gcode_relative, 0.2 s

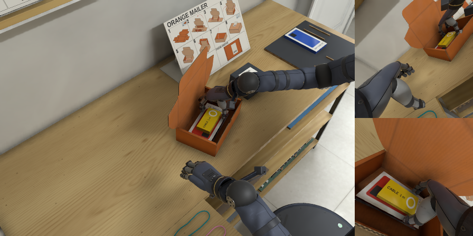R 607 -73 894, 2 0 -100, 100 -3 2, 71, tips 15 2 124, 24 89 125, 6 89 125, -10 40 59, -22 40 55. L 507 266 965, 22 -11 -97, -88 41 -25, 84, tips 15 3 124, 21 -96 125, 4 -96 125, -13 -97 122, -28 -96 107. Base. Camera 348 742 1855, 29 -58 -76, -89 -45 0

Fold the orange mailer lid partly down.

T1 G91 G1 X0.0 Y0.0 Z0.0 A0.0 B0.0 C0.0 S70.9
T1 M100 (thumb) 0.0 1.2 0.0
T1 M100 (little) 1.1 -1.0 3.4
T2 G91 G1 X0.0 Y0.0 Z0.0 A0.0 B0.0 C0.0 S84.5
